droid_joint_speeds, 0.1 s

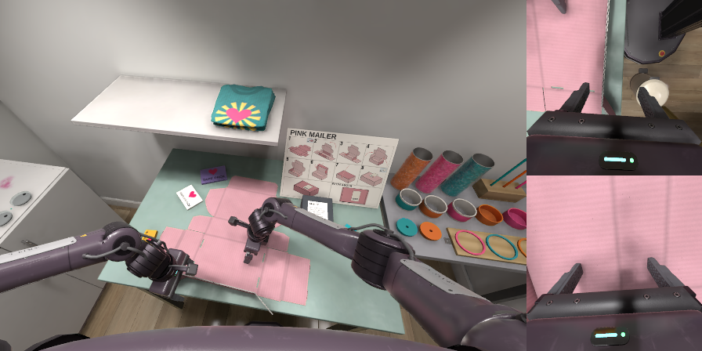R joints 41 3 -77 49 -49 -31 35, 441 55 16, 4 20 -98, 98 -21 0, 110. L joints 34 69 -80 113 -50 -24 18, 289 238 110, 0 -17 -98, -98 19 -3, 82. Torso joints 930. Base. Camera 125 2 835, 62 1 -78, 2 -100 0

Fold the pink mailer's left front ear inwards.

[0.00, 0.00, 0.00, -0.01, 0.00, 0.00, 0.00, 0.00, -0.24, 0.54, -0.08, 0.04, 0.37, 0.27, -0.41, 0.54, -0.001, 0.000, 0.000, 0.00]
